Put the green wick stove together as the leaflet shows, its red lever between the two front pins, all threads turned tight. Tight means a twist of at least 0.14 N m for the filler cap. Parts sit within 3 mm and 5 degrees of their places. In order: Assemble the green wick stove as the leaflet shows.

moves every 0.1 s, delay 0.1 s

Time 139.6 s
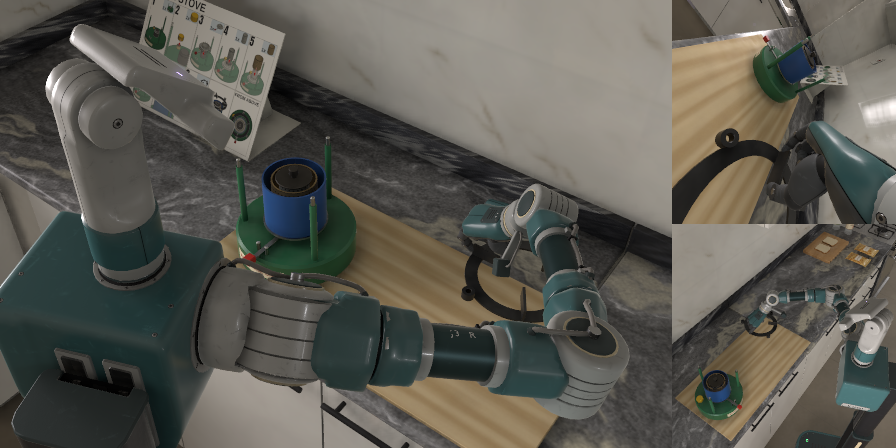C543 R564747501520594528419499559031t516515624i516577625m506545562r489542556l478542551e568689395

R461477511500481499500e497502523
R458480512500481500500e496503525
R455482513499481500500
R453483514499481499500
R452484514500481499500
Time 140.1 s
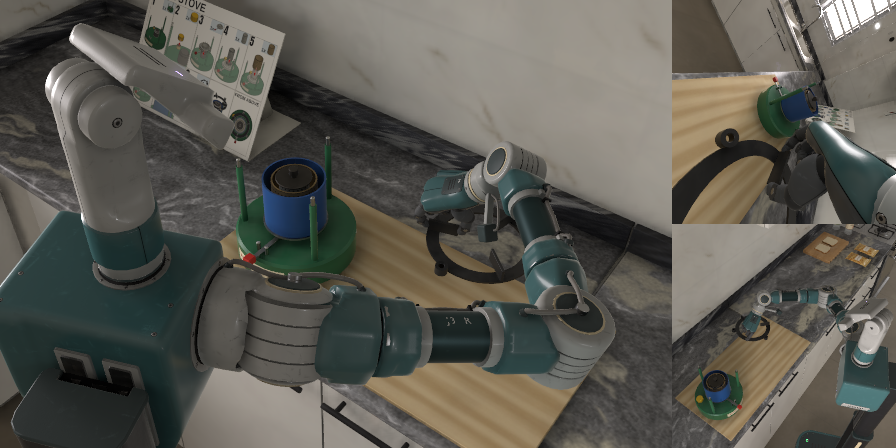C543 R542736508508594533403500525031t516515624i516577625m506545562r489542556l478542551e566690410

R452484514500481500500
R452483514500481500500
R452483514500481499500
R452484514500481499500
R453484514500481499500e480496539
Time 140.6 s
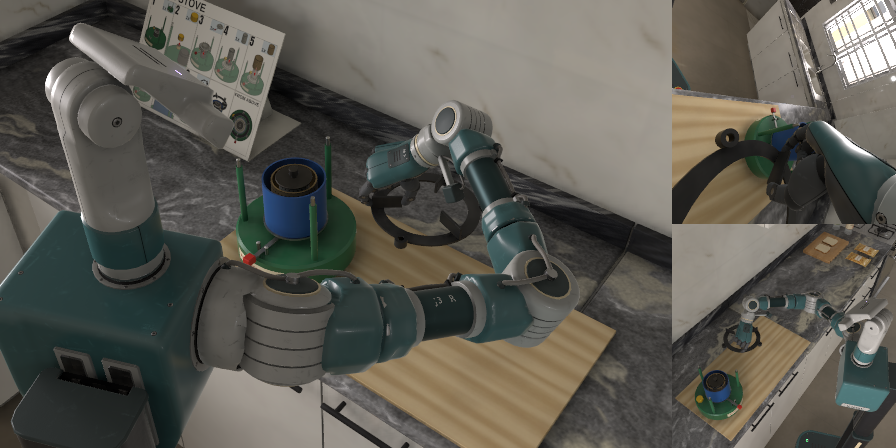C543 R520728515498594534400500494031t516515624i516577625m506545562r489542556l478542551e560692425

R453484514500481499500e477493541
R454484514500481499500e474493540
R455486513500481500500e471494539
R458488513500482500500e470492537
R462490511500482499500
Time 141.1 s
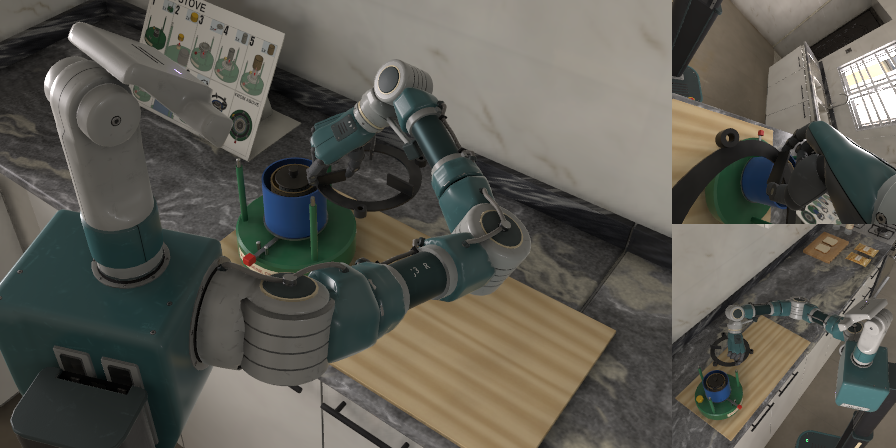C543 R496721522487594531408500461031t516515624i516577625m506545562r489542556l478542551e547690445

R466492510500481499500
R468494510500481499500
R469498510500482499500
R468503509501484499500
R470509508501487499500
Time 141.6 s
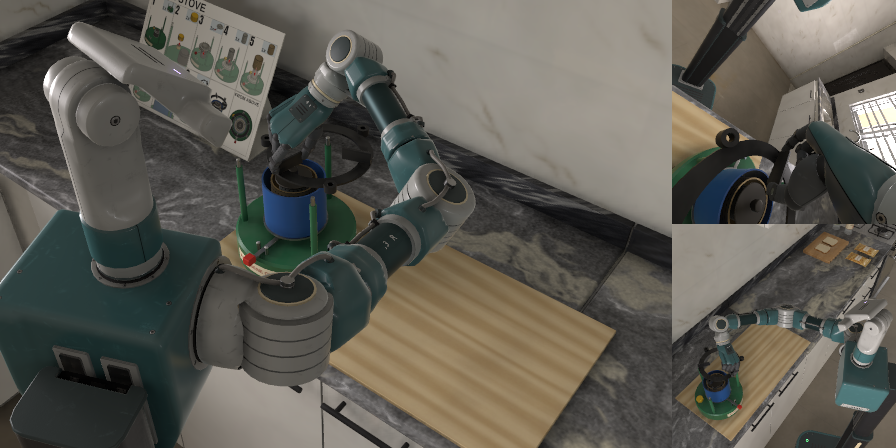C543 R478718528477594525426500433031t516515624i516577625m506545562r489542556l478542551e530686460

R479511505501490499500
R490510502500494500500
R497507500500497500500
R499503499
R499500499501499499500
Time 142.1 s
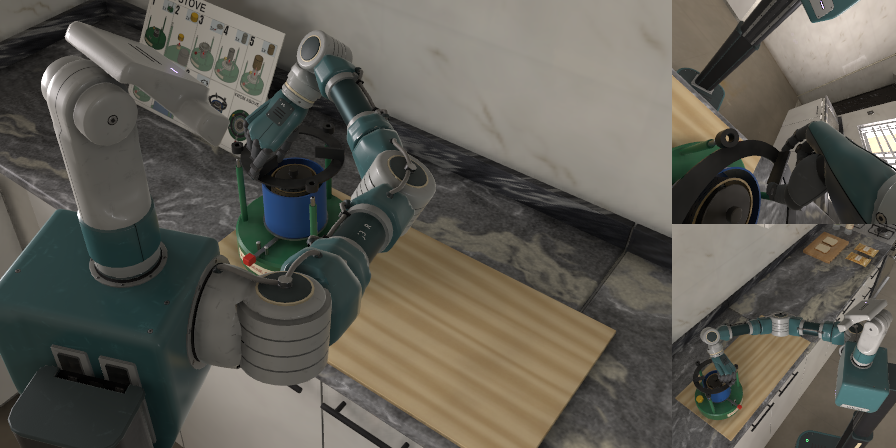C543 R469724531473594521437499422031t516515624i516577625m506545562r489542556l478542551e519686466

hold
hold
R498499499
R498501498502500500500
R498504498503500500500
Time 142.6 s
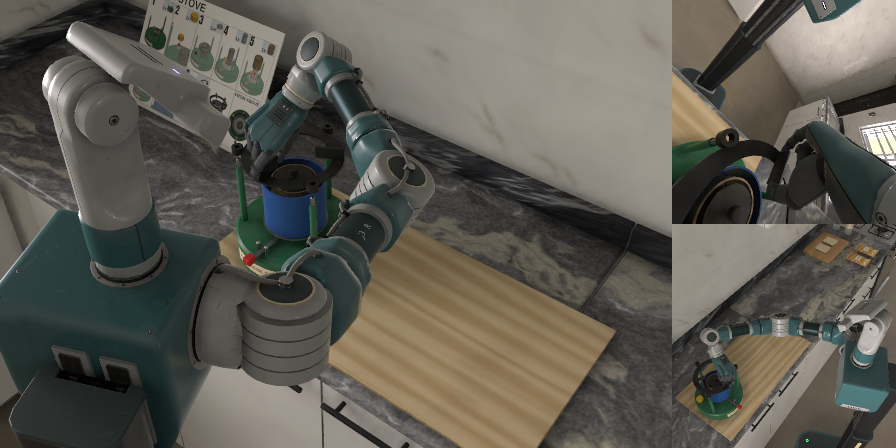C543 R469724531474594521438500422031t516515624i516577625m506545562r489542556l478542551e519686466

R498505497503500499500
R498505497503500499500
R498505498
R498505499
R498505499
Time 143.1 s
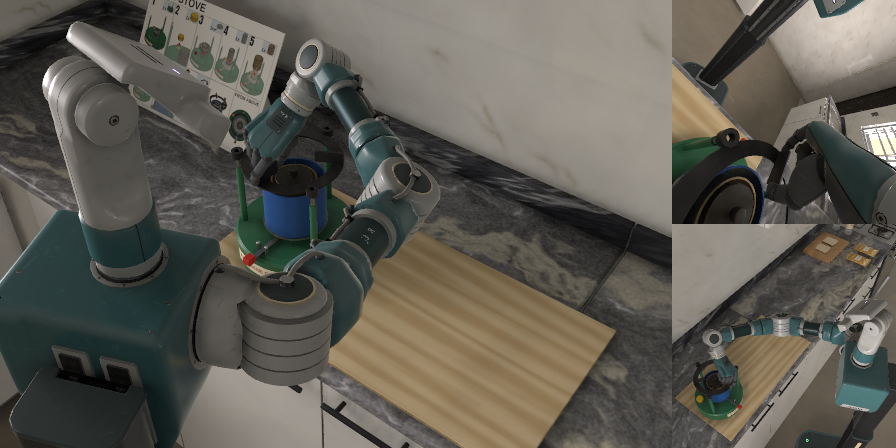C543 R469727530474593525438503422031t516515624i516577625m506545562r489542556l478542551e521688465

R498505499
R499505498
R499505498
R499505499
R498505499e498500501
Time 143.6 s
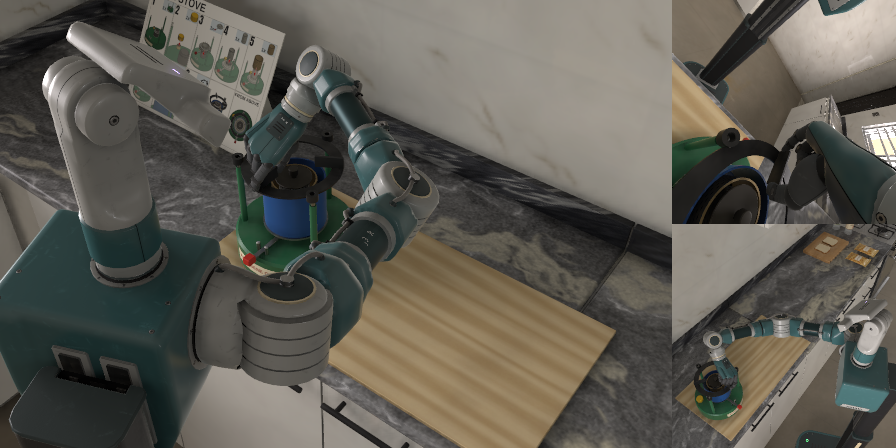C543 R469730530474593525438503422031t516515624i516577625m506545562r489542556l478542551e521690465

R498505499e498500501
R499504499e499499501
hold
R499500499
hold
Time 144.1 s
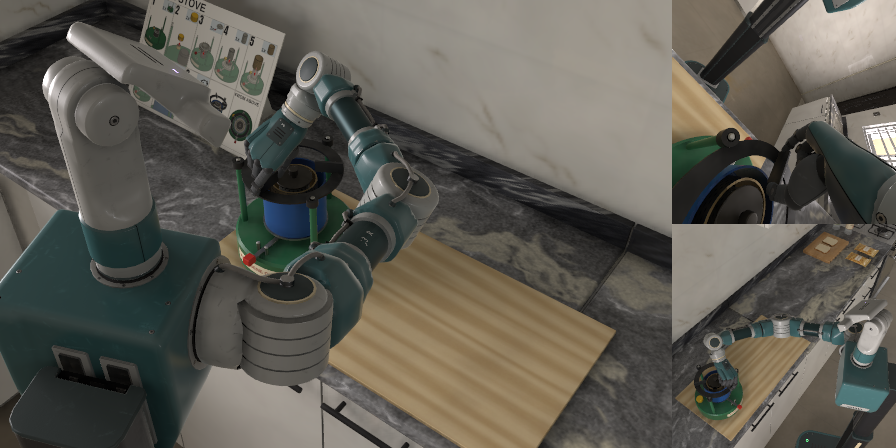C543 R469732530474593525438503422031t516515624i516577625m506545562r489542556l478542551e521690465

hold
R498500499500500500500t500518497i502482497
Rt500502500i500498500
Rt500499500i500501500
Rt500499500i500502500
Rt500499500i500502500
Rt500498500i500502500
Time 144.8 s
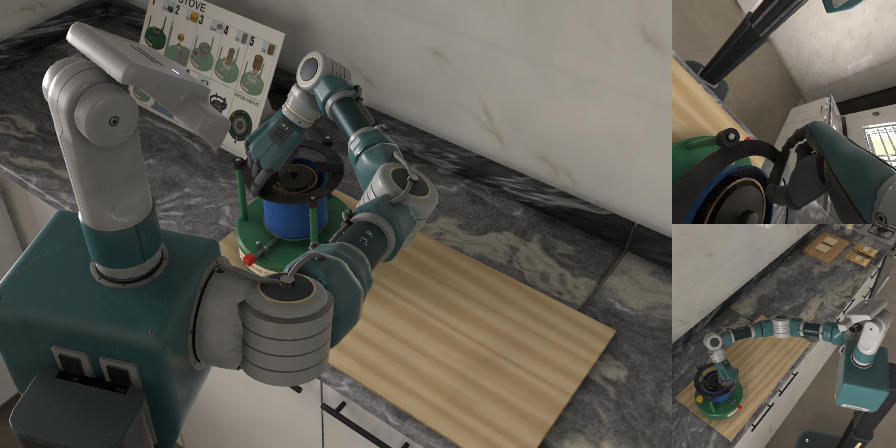C543 R469733531473593525438503422035t516512624i516580625m506545562r489542556l478542551e521690465

Rt500492499i500507500m500499504r500498502l500499501
R499500498t499494500i500506500m500499506r500498506l501498505
Rt499497500i499503500r500499505l501499504
Rm500500506r500500503l501498504
R499495499i499500500m500500506r500500502l501499504
R498486499i500501500l501499504
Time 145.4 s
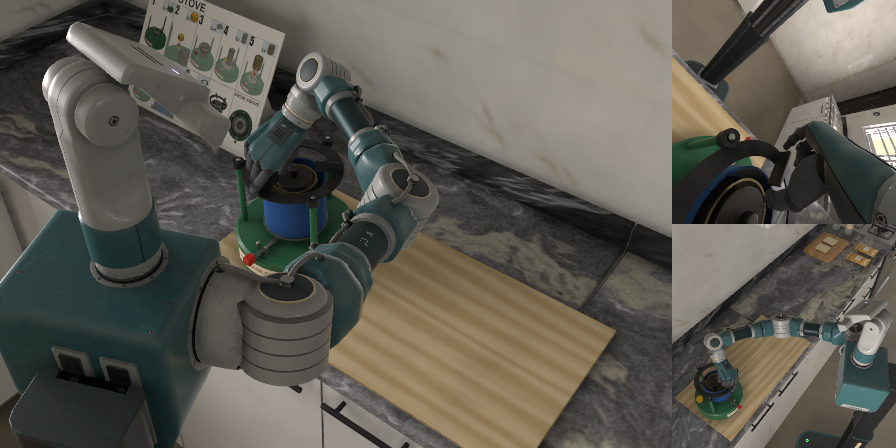C543 R469733530474593525438503422043t515507624i515585625m506544570r490541561l478539556e521690465

R498474498t499499500i500502500m500500503r500500502
R499464497r500500502
R500459493t500496500i500505500r500500502l500500501
R500460485t500495500i500505500r500500502e512483498
R501466476r500500502e520489491
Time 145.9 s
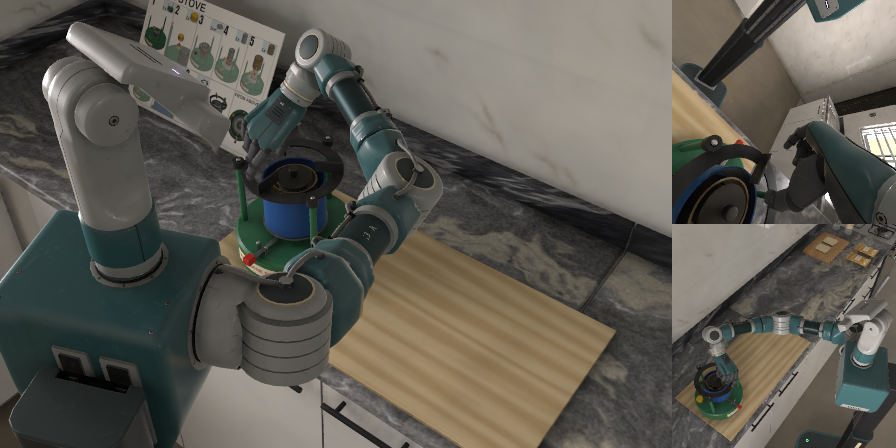C543 R469719529473593525438503422045t515506624i515588625m506544574r490540564l479539559e522685465

R503474467t500492500i500507500
R503481463t500496500i500504500
R503485464t500492500i500508500
R501489471t500497500i500503500
R500493480t500493499i500507499
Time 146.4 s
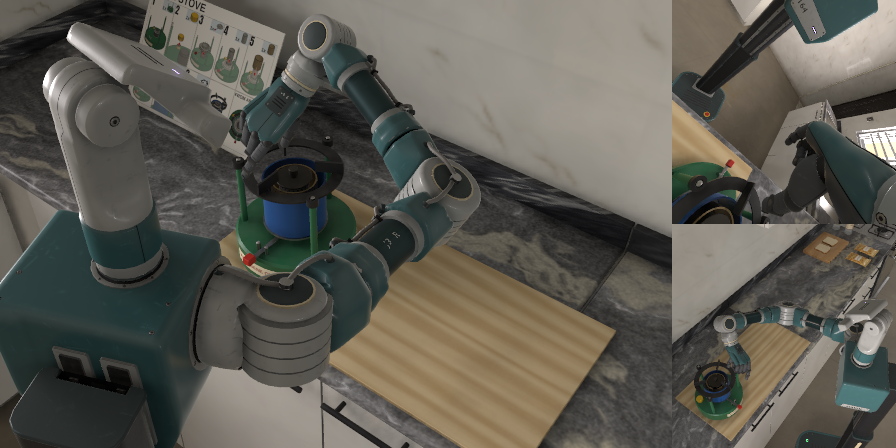C543 R471705513474593525438504422062t515495625i515599625m506544574r490540566l479539560e537684457

R499496488t500494498i500506498
R499498493
hold
R499499498
Ri501500500
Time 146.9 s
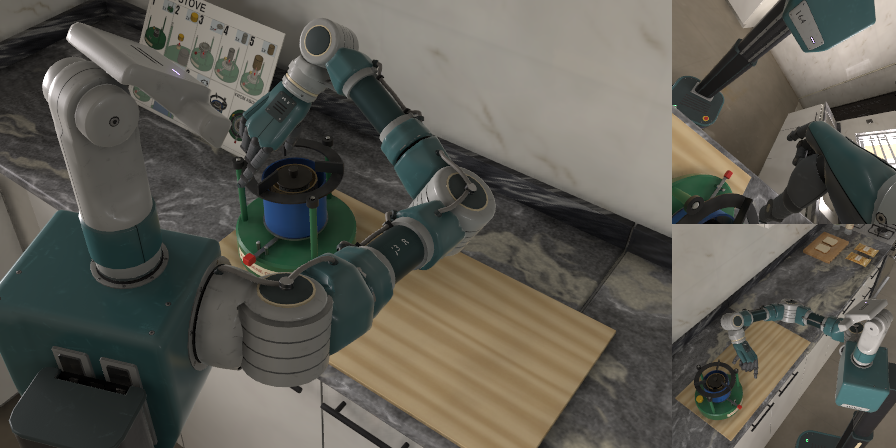C543 R472704508473593525438503422071t515488623i515606623m506544574r490540566l479539560e538684455

hold
hold
hold
hold
R498500499
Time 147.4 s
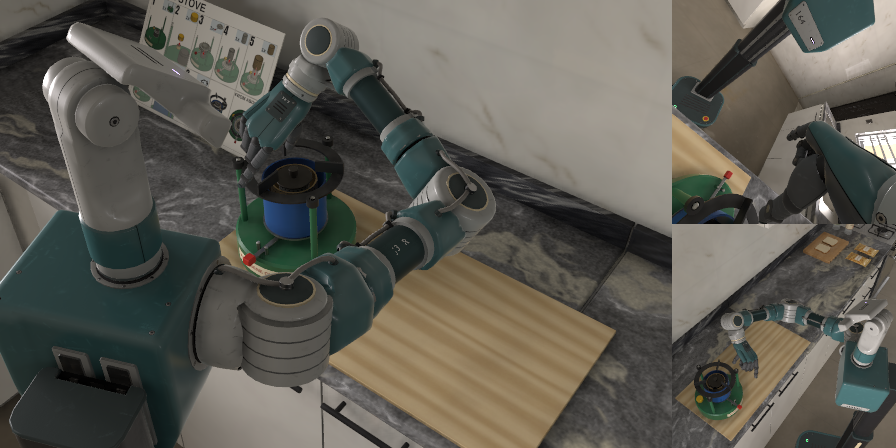C543 R472704508473593524438503422072t515488623i515606623m506544574r490540566l479539560e538684455

hold
hold
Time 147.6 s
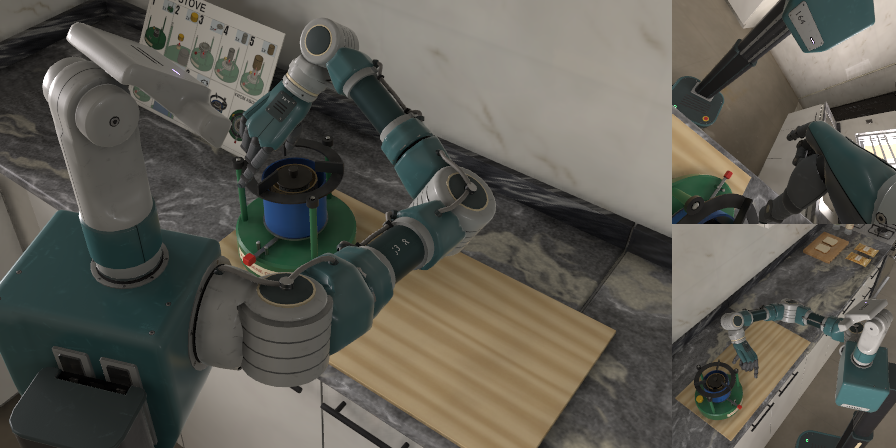C543 R472704508473593524438503422072t515488623i515606623m506544574r490540566l479539560e538684455

hold
R499500499
hold
hold
hold
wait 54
done
